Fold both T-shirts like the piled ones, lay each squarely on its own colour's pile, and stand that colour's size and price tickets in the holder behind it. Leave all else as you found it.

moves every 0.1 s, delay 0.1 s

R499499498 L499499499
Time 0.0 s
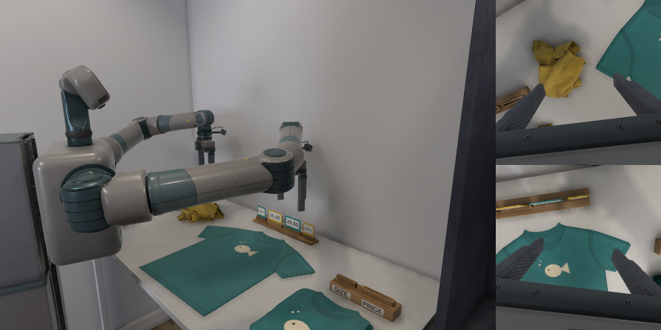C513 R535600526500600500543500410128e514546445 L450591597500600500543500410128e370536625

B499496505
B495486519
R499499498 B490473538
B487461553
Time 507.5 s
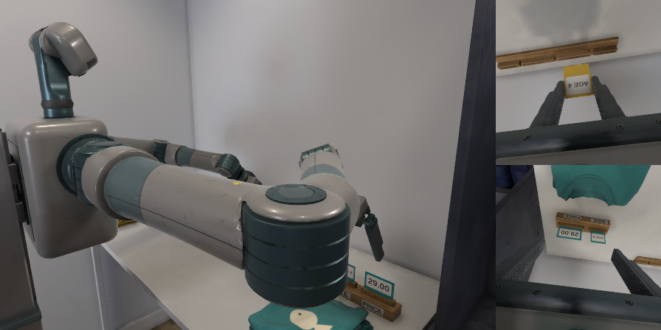C513 R560591426539585535433500574128e509533321 L508609571553571547433500575049e397555578

L448491544e443489528
L447490545e440488526
L446491545e438489523
L445491546e435490520
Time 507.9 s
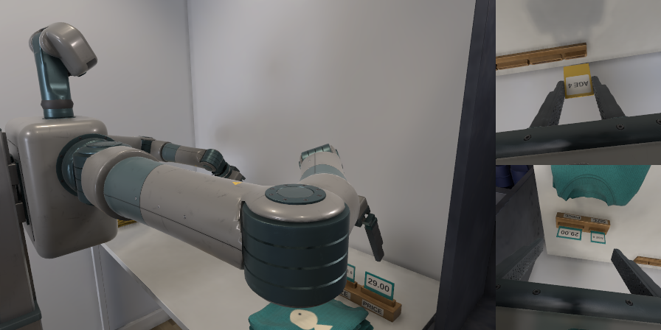C513 R560591426539585535433500574128e509533321 L494607583553571547433500575049e378552586

L444493546e436490516
L443494546e433491513
L442496546e432490510
L441496545e433490506
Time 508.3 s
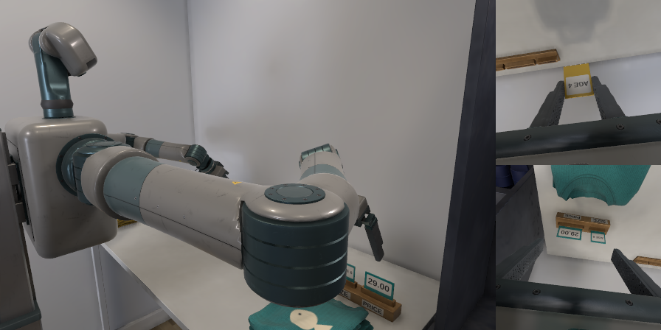C513 R560591426539585535433500574128e509533321 L476605596553571547433500575049e357549590

L442497545e434489503
L442497545
L442497545
L442497545
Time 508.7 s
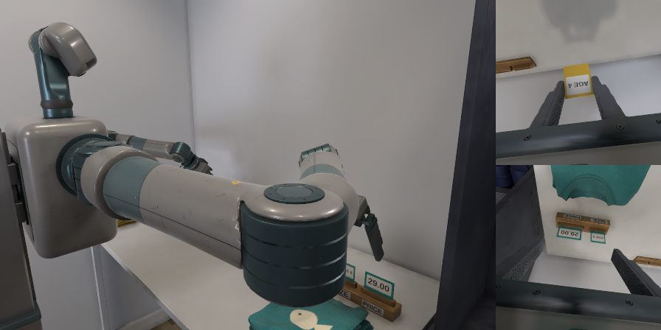C513 R560591426539585535433500574128e509534321 L457604610553571547433500575049e336546589

L443497545
L444497544e447487490
L445497543
L445497542
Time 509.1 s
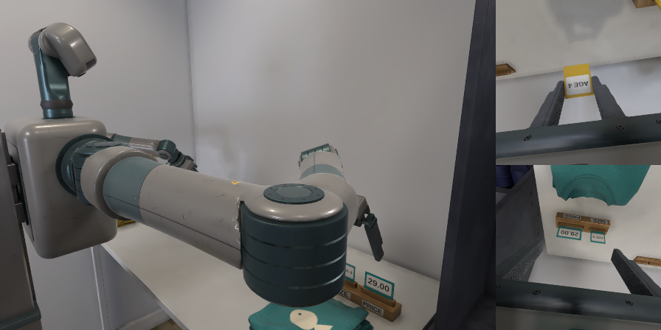C513 R560590426539585535433500574128e509533321 L439604623553571547433500575049e318542586

L446497542
L447497541
L449496540
L451496538
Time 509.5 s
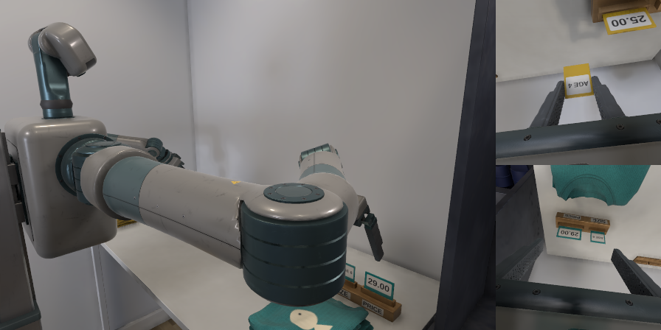C513 R560590426539585535433500574128e509533321 L422603636553571547433500575049e305540581

L453497537
L455498536
L457500534
L458501533
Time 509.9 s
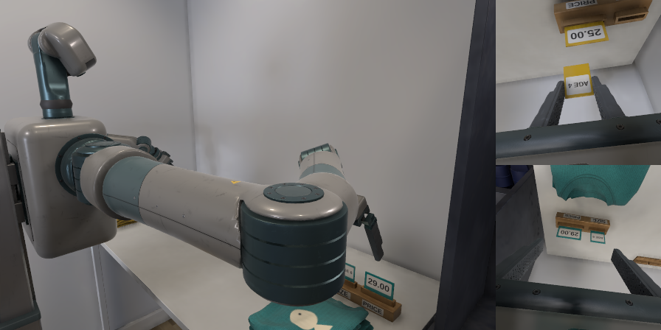C513 R560590426539585535433500574128e509533321 L407603647553571547433500575049e297538577

L460502531
L462502530
L465502528
L468503525
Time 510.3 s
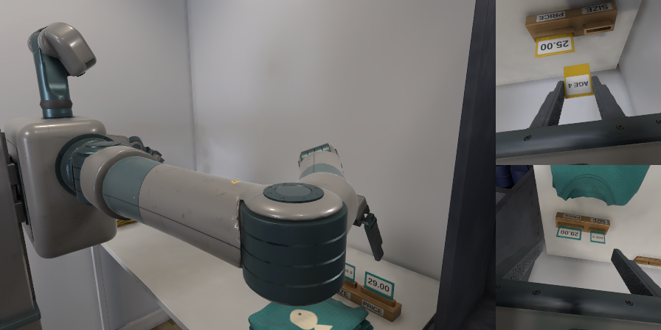C513 R560590426539585535433500574128e509533321 L395604657553571547433500575049e293538574

L475511518
L482519512
L489525506
L494526503
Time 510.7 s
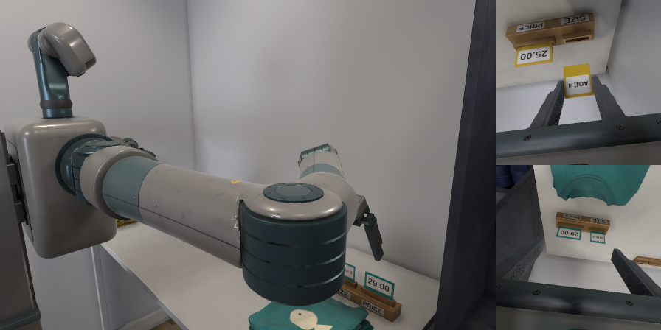C513 R560590426539585535433500574128e509533321 L387608662553571547433500575049e292538574

L497524500
L499522499
L499518499
L499515499
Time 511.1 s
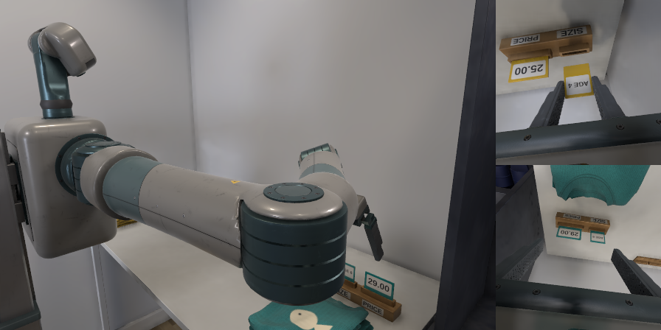C513 R560590426539585535433500574128e509533321 L386615663552571547433499575049e294540574

L499509499
hold
hold
L500499499
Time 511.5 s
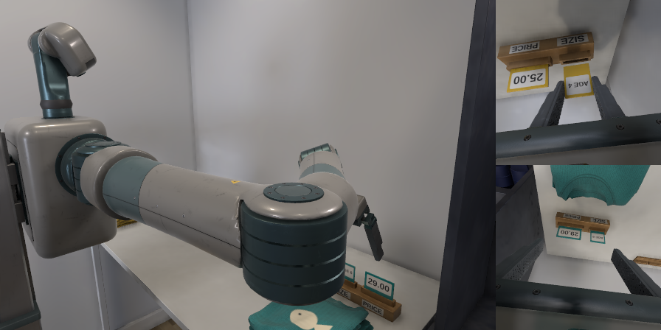C513 R560590426539585535433500574128e509533321 L386619663552571547433499575049e294541575

hold
hold
hold
hold
L501498499
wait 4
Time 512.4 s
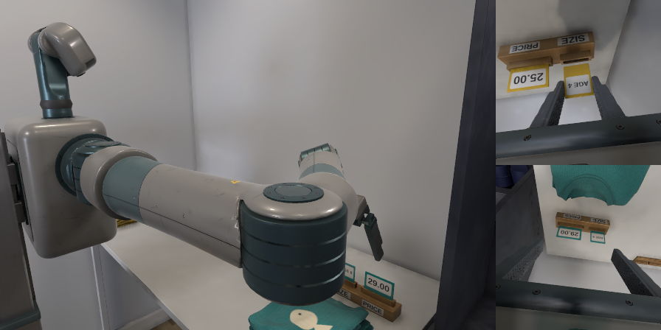C513 R560590426539585535433500574128e509533321 L386619663552571547433499574049e294541575

L499501499e503496503
L499503499e504498502
L499505500
L499506500
hold
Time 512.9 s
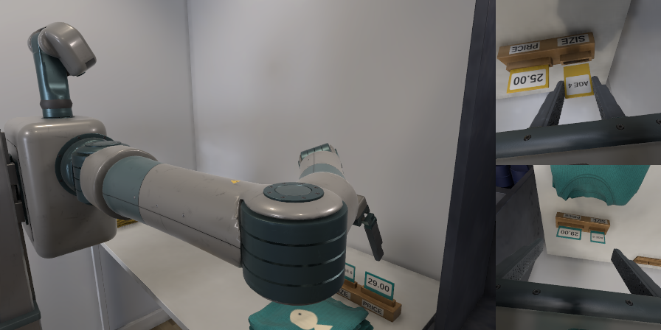C513 R560590426539585535433500574128e509533321 L386620663552571547433499575049e295540575

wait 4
L499499499
L499500499
L499501499
L499502499
